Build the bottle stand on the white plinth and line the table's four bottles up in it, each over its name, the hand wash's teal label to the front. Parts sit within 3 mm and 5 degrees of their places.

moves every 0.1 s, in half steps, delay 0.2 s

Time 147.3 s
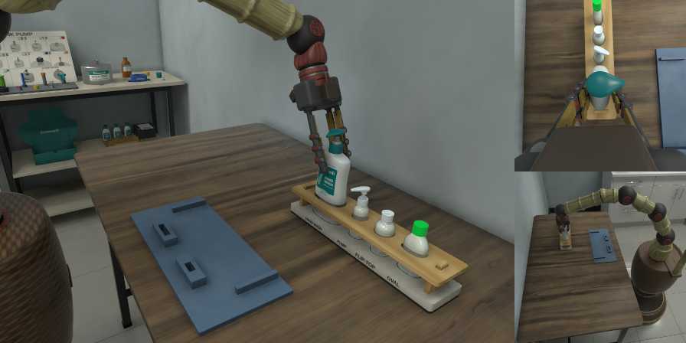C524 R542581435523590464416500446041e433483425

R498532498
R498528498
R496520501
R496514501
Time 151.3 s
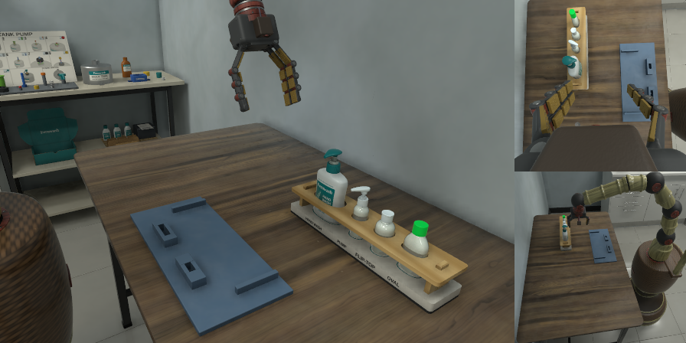C524 R507550441524590464416500445110e401459419

hold
hold
hold
hold
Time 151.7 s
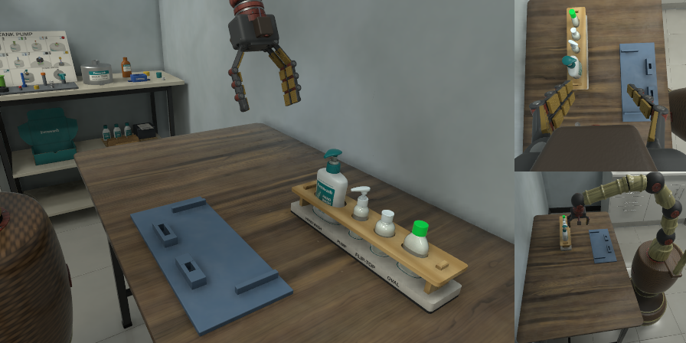C524 R507550441523590464416500445110e401459419

hold
hold
hold
hold
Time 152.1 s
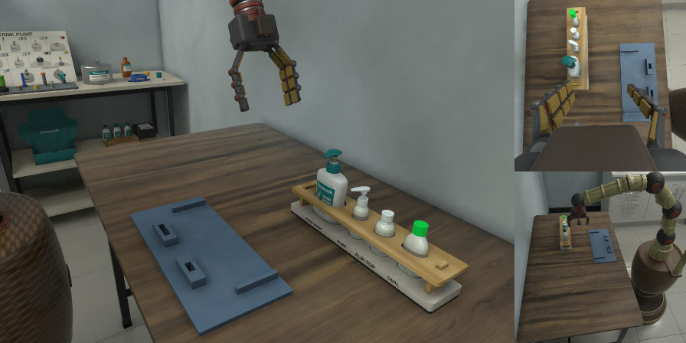C524 R507550441523590464416500445110e401459419

done
